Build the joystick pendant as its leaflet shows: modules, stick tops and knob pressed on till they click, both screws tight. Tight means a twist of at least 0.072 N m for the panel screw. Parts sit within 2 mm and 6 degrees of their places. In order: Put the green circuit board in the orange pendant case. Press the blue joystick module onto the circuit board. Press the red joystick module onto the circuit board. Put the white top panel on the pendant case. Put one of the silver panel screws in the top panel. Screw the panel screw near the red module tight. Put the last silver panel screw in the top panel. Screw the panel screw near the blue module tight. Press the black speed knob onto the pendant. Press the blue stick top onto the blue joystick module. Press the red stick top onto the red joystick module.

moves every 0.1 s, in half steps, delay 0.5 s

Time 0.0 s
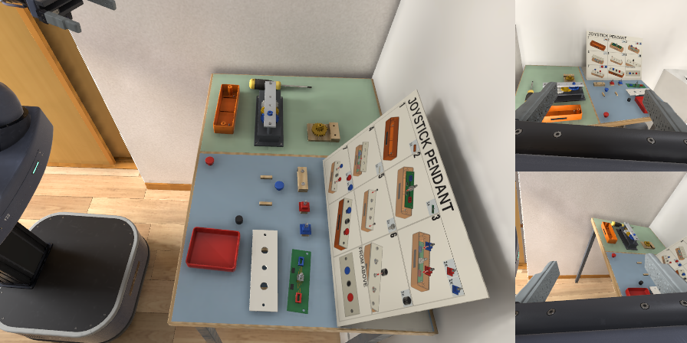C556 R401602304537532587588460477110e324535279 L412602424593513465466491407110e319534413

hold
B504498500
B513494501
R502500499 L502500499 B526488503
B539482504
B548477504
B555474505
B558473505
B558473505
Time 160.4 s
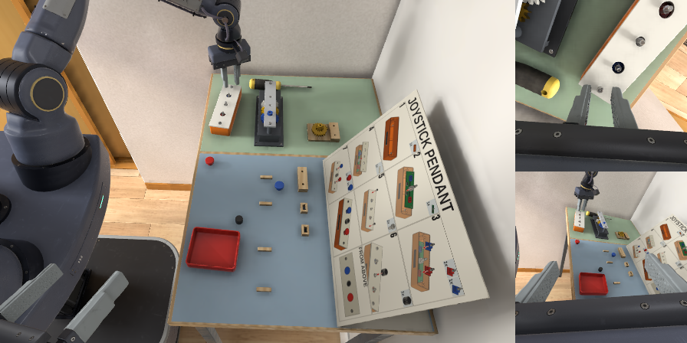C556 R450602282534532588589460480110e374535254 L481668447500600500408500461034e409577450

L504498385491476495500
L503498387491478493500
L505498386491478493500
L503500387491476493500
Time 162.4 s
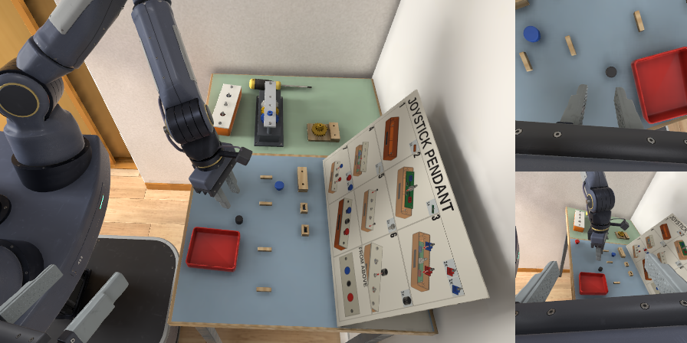C556 R450602281534532588589460480110e373535254 L487666343529595488459501409034e446567409

hold
hold
hold
L499500503
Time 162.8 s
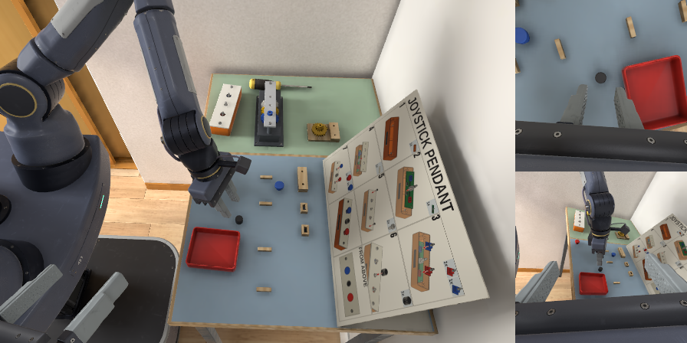C556 R450602281534532588589460480110e373535254 L488667340530595487461500408034e447567408

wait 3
L500506500
L502516499
L507530497
L511542496
L513546495502500499500
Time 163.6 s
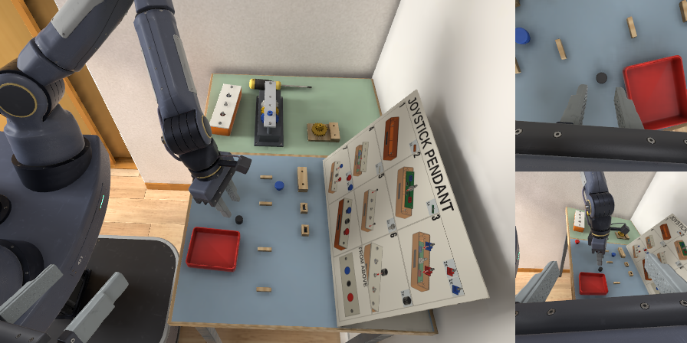C556 R450602281534532588589460480110e373535254 L488668341530595487461500408034e447567408

L509542496
L507528497
L504516499
hold
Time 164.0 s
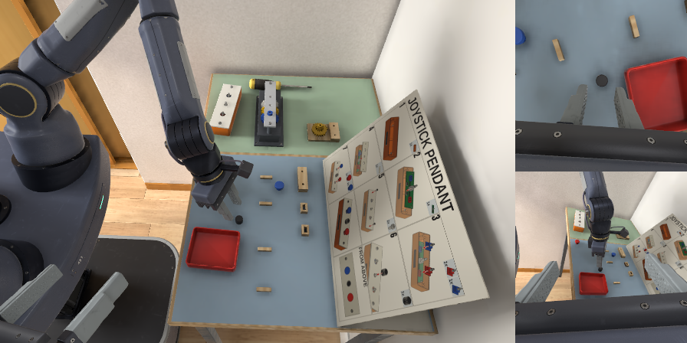C556 R450602281534532588589460480110e373535254 L489673340530595487461500408034e450571406

hold
hold
L498500501500500500466
hold
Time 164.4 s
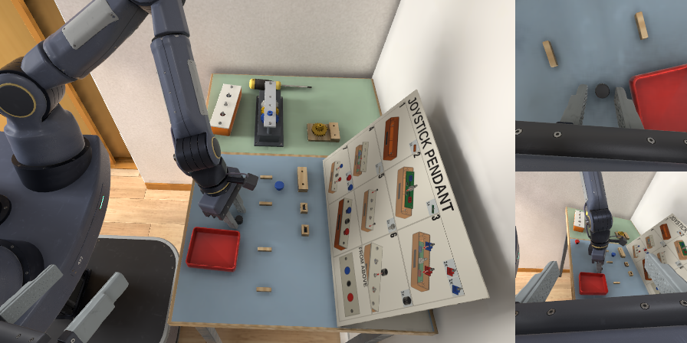C556 R450602281534532588589460480110e373535254 L491680339530595488461501408034e454575404

hold
hold
L498498501
hold
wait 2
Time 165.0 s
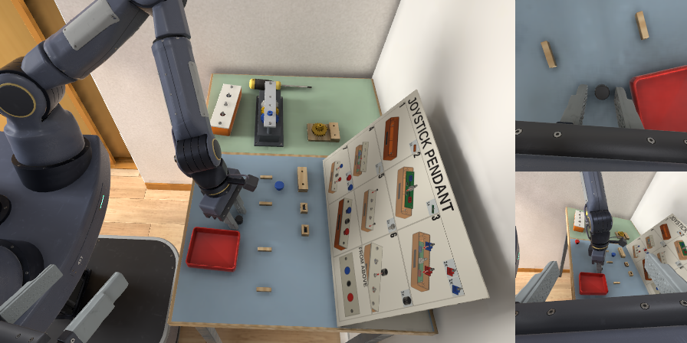C556 R450602281534532588589460480110e373535254 L491680339530595488461501408021e454576404

L498492501
L499482503
L497470514500496500500
L492460529500494500500
L488450550500488500500
L486446572500484500500
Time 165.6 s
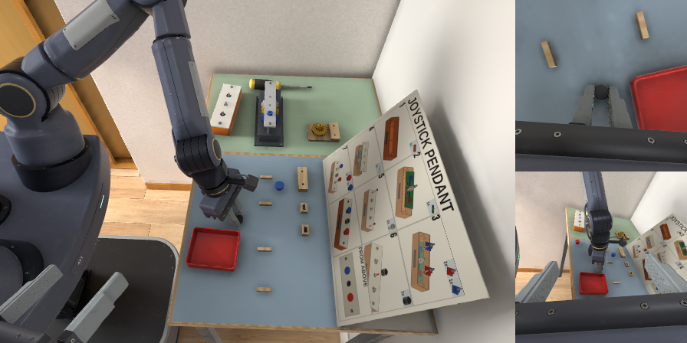C556 R450602281534532588589460480110e373535254 L491680339530595488461501408017e454575404

L483450586500480500500e436456555
L481460594500478500500
L479470601500476500500
L479480601500478500500
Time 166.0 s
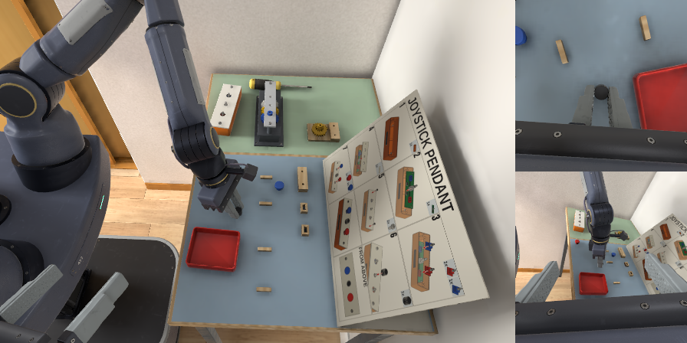C556 R450602281534532588589460480110e373535254 L490672345531595489465501406017e448569408

L478490603500478500500
L479496605500478500500
L478498608500476500500
L478500608500476500500
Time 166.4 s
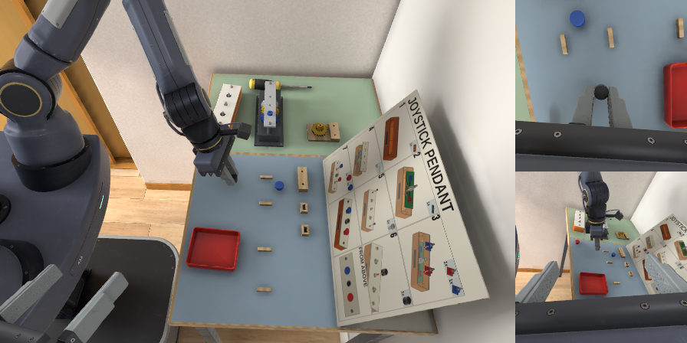C556 R450602281534532588589460480110e374535254 L486664364532594494480500402017e434560419

L476500608501476502500
L477498610501476502500
L478498612502476499500
L478500608502478499500e455494516
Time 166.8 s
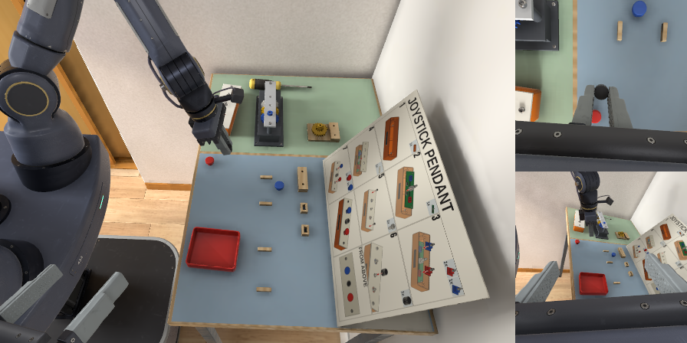C556 R450602281534532588589460480110e374535254 L482662385533594499496500400017e420554425

L479502599500480500500
L480502590500480500500
L485506570500484500500
L489508547502490499500
